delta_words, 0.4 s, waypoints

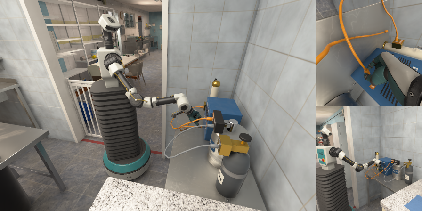R 285 621 811, 59 68 -43, 22 37 90, 3, tips 16 34 124, 16 60 125, 7 44 63, -10 43 56, -22 42 51. Base. Camera 711, 0 49 87, 100 1 0

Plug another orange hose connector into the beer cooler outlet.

R right 5 near 1 close 3t505532485i506468484r500500500l500500500 B500500500
